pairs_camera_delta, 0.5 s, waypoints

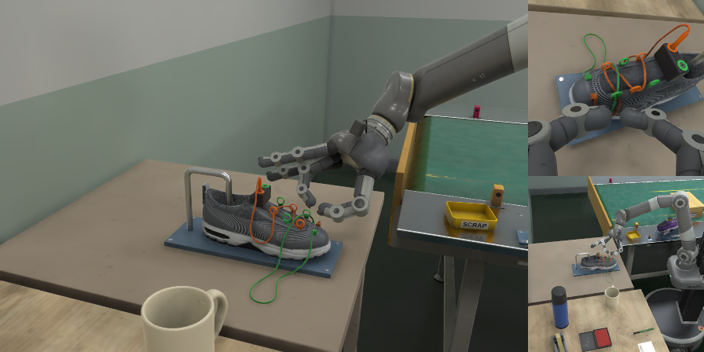R 91 58 864, -64 75 -18, -72 -51 47, 8, tips 0 -17 158, 30 124 157, 0 15 161, -30 124 157. Camera 452, 1 -93 -37

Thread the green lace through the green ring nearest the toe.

position x=+2 y=+1 z=+5 rotation rx=-3.5 ry=-2.1 rz=+0.1 grip=+1 thumb thumb_x=+0 thumb_y=+1 thumb_z=+0 index index_x=+0 index_y=-1 index_z=+1 middle middle_x=+0 middle_y=+0 middle_z=+0 ring ring_x=+0 ring_y=+0 ring_z=+1
